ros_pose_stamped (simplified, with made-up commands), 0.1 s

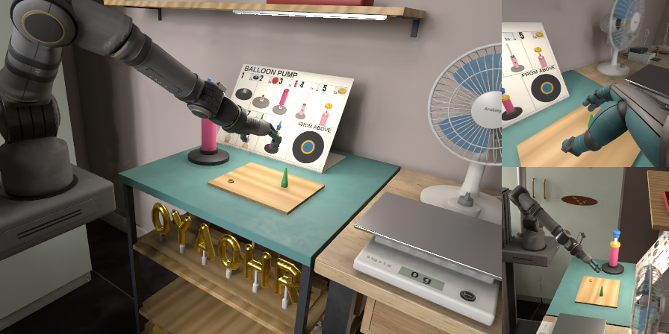R 472 -291 1013, 62 34 -71, 48 -88 0, 61, tips 13 2 104, 17 76 106, 3 76 105. Base. Camera -267 -778 1300, 76 53 -38, 58 -81 5
pose: {position: {x: 0.4723, y: -0.2910, z: 1.0126}, orientation: {x: -0.896, y: -0.227, z: -0.369, w: 0.096}}
gripper: {position: 0.0615}
thumb: {thumb_x: 0.0129, thumb_y: 0.0021, thumb_z: 0.1044}
index: {index_x: 0.0172, index_y: 0.0763, index_z: 0.1055}
middle: {middle_x: 0.0030, middle_y: 0.0761, middle_z: 0.1048}
base: {forward: 0.0000, left: 0.0000, turn_left: 0.000}

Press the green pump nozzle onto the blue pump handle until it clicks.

pose: {position: {x: 0.4592, y: -0.3354, z: 0.9813}, orientation: {x: -0.907, y: -0.140, z: -0.393, w: 0.063}}
middle: {middle_x: 0.0031, middle_y: 0.0764, middle_z: 0.1048}
base: {forward: 0.0000, left: -0.0001, turn_left: 0.000}
